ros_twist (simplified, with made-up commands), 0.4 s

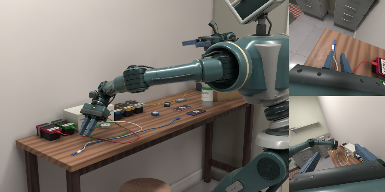R 410 -73 372, 38 92 -7, 92 -38 -5, 110. L 502 502 64, -12 70 -71, 99 16 -1, 22. Base. Camera -687 1432 599, 66 -71 -25, -73 -68 0

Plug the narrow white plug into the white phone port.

right_twist: {linear: {x: 0.000, y: 0.000, z: 0.000}, angular: {x: 0.00, y: 0.00, z: 0.00}}
right_gripper: {position: 0.110}
left_twist: {linear: {x: -0.017, y: 0.030, z: -0.046}, angular: {x: 0.01, y: -0.02, z: 0.52}}
left_gripper: {position: 0.022}
cmd_vel: {linear: {x: 0.000, y: 0.000}, angular: {z: 0.000}}
